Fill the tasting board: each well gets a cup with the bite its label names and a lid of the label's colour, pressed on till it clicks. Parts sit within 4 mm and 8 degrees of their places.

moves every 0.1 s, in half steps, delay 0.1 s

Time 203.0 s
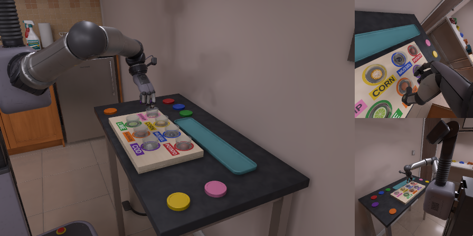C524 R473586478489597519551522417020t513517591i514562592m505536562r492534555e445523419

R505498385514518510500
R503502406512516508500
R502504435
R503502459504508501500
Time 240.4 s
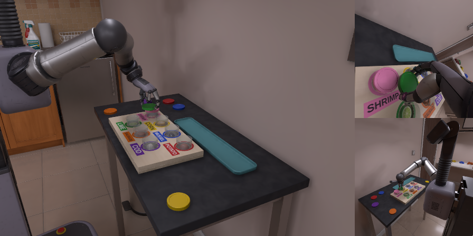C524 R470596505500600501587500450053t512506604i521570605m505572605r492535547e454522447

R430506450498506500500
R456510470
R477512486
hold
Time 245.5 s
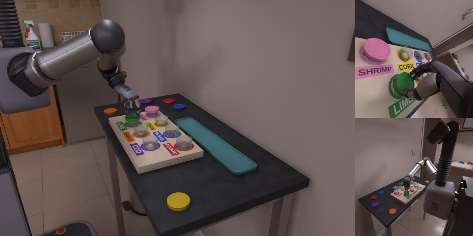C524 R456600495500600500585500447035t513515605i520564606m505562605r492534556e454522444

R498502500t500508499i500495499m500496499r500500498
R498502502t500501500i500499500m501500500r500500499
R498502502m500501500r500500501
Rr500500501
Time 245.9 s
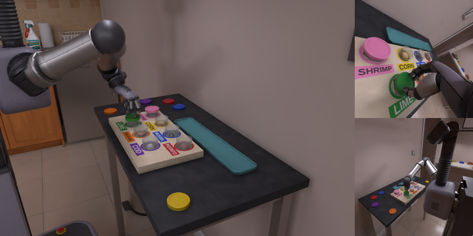C524 R456600495500600500585500447026t513520604i520559605m505559605r492534554e454523444

Ri500501500m500501500
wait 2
R496506501
R496514501
R496518501
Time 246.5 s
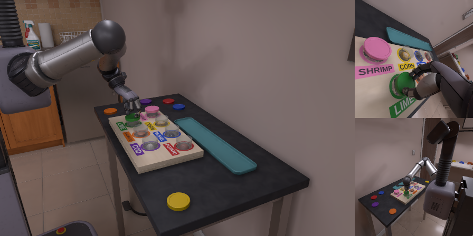C524 R456601496500600500585500447030t512518605i520561605m506561605r492534556e454523444

R498522500
R498526500
Ri500499500
Rm500500501
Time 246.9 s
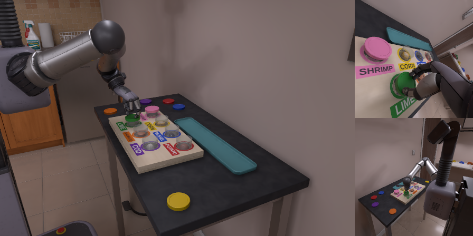C524 R456601496501600501585499447030t513518604i520561605m506561605r492534556e454523444

hold
Rm499500501
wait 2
R500510500i501498500
R498494500t500493500i501504500m500505501
R492484510498498502500t501483500i501514500m500516501
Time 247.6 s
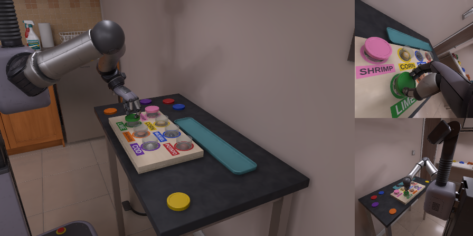C524 R456601496501600501585499447030t512518604i520561605m505561605r492534556e454523444

R482476522498492502500t501476499i500521499m500523500
R461476552500480500500t500484500i500514500
R440484580500470500500t500495500i499504500m500505499
R425494601500462500500t499502500m500497500e493488607
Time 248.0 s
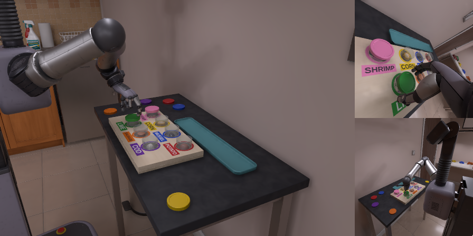C524 R454599498500600500587500450069t513498604i520579605m505581605r492534556e453521447

R419498611500458500500e487494616
R415500613500456500500t500502500
R415500613500456500500
R413502612500456502500
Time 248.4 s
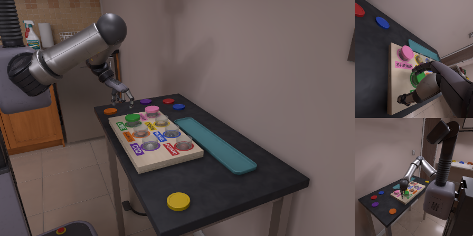C524 R442598515500600500595500470066t513500604i520578605m505579605r492534556e452519464

R415508611500456502500
R418524607502456502500
R425540599502458500500
R443556576502462500500
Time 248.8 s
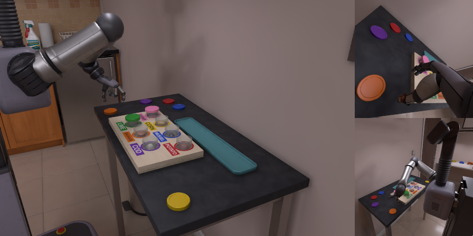C524 R429599532500600499600500494065t513500604i520578605m505578605r492534556e446520482

R462564550500470500500
R480556524500480500500
R492540510
hold
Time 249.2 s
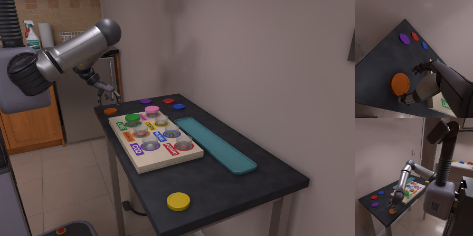C524 R422608542500600499599500512065t513500604i520578605m505578605r492534556e442525493

hold
hold
hold
hold
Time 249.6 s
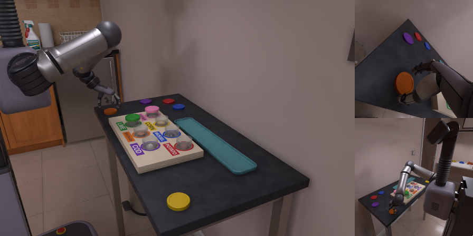C524 R421611543500600500599500513065t513500604i520578605m505578605r492534556e441526494

hold
hold
hold
hold
R500500498
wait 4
R500502500
R502508502
R502512502
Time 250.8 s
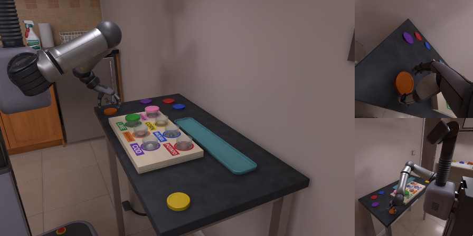C524 R422611543500600500599500513065t513500604i520578605m505578605r492534556e442526494

R502514502e506514501
R500514500
R500514500
R500514500t500506500i500495500m500495500
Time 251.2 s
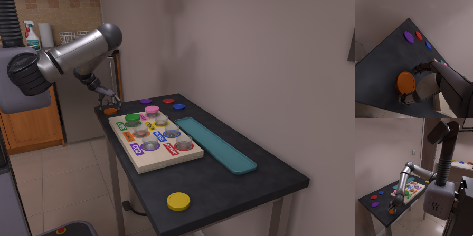C524 R422613543500600500599500513065t513500604i520578605m505578605r492534556e442528494

R498512500
Ri500495500m500495500
Rt500505500i500495500m500495500
Rt500501500i500499500m500495500
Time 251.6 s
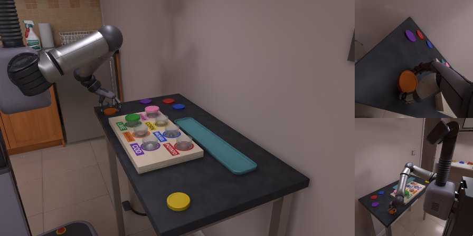C524 R422615543500600500599500513056t513505604i520574605m505574605r492534556e442530495

Rt500503500i500499500m500499500
Rt500508500i500497500m500498499r500500499
Rt500513500i500495500m500496499r500500497
Rt501513500m500495499
R500490500t501513499i499493500m500494499
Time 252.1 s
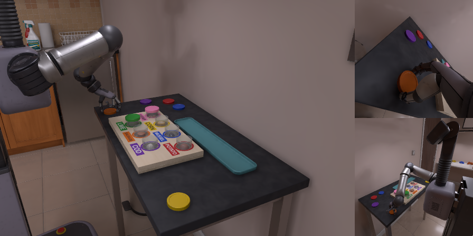C524 R422615543500600500599500513053t513506604i520573605m505573605r492534554e442530495

R500468498500506500500m500493499r500500498
R508440488500516500500r500500498
R520414468500528500500r500500498
R536408440500540500500
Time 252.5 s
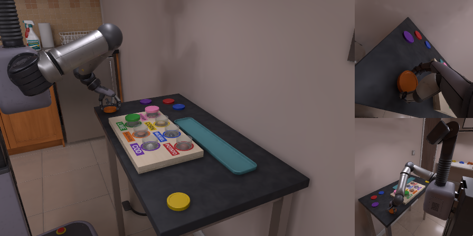C524 R422611542500600500599500511053t513507604i520572605m505572605r492534552e442528493

R551420413500546500500r500500498
R564442393500550500500
R572464383500550500500
R575482378500552500500r500501498e539492383
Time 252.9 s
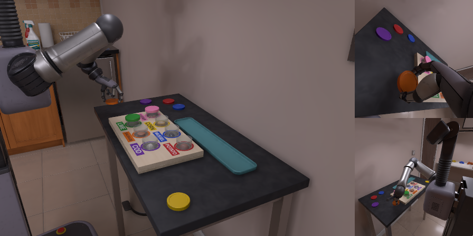C524 R430599531500600500599500488053t513507604i520572605m505572605r492534549e446520481

R577492376500552500500
R576498374500552500500
R576500374498550500500
R574500374498550500500r500501499
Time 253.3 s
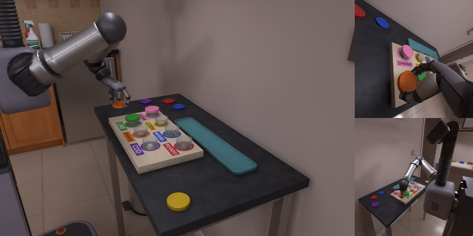C524 R442596512500600501592501460053t513507604i520572605m505572605r492535548e452519462

R574500374498550500500
R574498374498552498500e495532363
R574500374498552500500e485538366
R570500383498548498500e476528382
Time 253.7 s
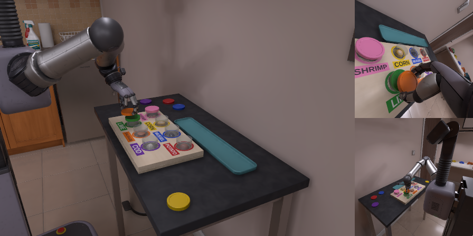C524 R455596491499600501577501437053t513507604i520572605m505572605r492536547e453522440

R561502399500540500500e471520408
R545506427500530498500
R527510458
R511512482
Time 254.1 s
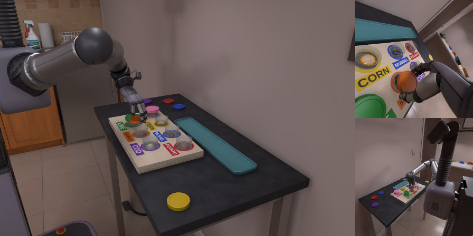C524 R465597474500600501560501420053t513507604i520572605m505572605r492536547e449526423

R503508495
hold
hold
hold
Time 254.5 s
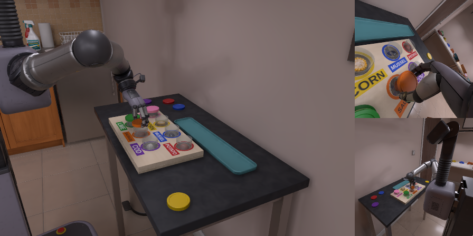C524 R467598472500600501557500418053t513507604i520572605m505572605r492536547e449527422

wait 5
R498502502502500498500
R496508503503500495500
R497512505505500493500
R497512505505500493500
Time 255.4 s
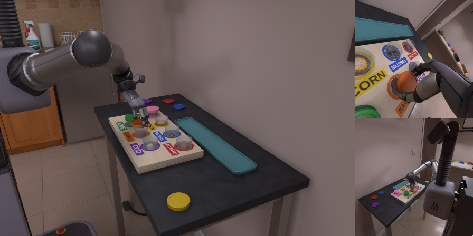C524 R467599472502600502557500418053t513507604i520572605m505572605r492536547e449527422

R497514505
R496514503
R496514503
R498514502
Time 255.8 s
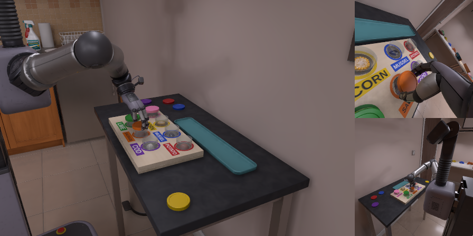C524 R466602473504600503557500418053t513507604i520572605m505572605r492536547e449528422

R498510500
hold
hold
hold
R498500502t500507500i500497500m500497500
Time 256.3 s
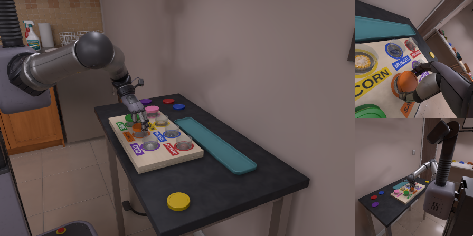C524 R466603473504600503557500418053t513507604i520572605m505572605r492536547e450528423

R498498502t500501500i500499500m500499500
R500496502t500499500i500501500m500501500
R500494502t500497500i500503500m500503500
R500484502498500502500t500497500i500504500m500504500
R498476502497500505500t500501500i500495500m500496500r500498509
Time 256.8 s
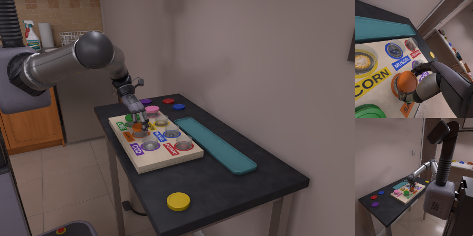C524 R466603473504600503557501418057t513504604i520574605m505574605r492536547e450528423

R498474502495500507500t500501500i500488500m500488500
R500480502495500507500i500488500
R500490502t500504500i500501500m501500500
R500496502496500503500t500510500i499500500m500501500r500500499
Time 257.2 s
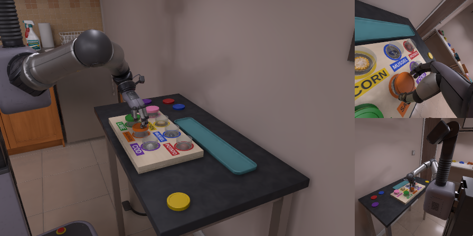C524 R466599473501600501557501418048t513504604i520565605m505566605r492534555e449527423

R498500502t500508500i500496500m500495500r500500501
R498502502i500495500m500495500r500500501
R498504502t500505500i501495500m500495500r500500501
Ri500498500
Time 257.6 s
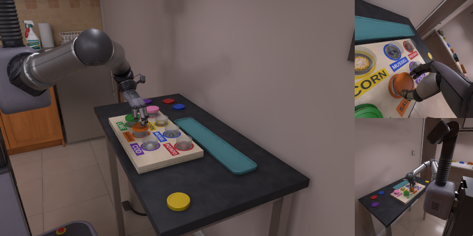C524 R467599473500600500557500418038t513512604i520563605m505563605r492534556e449526424

R498504500t500504500
Ri500498500m500498500r500500499
R498504500t500507499i500496499m500496499r500500498
Rt500501500i500500499m500501500r500500499
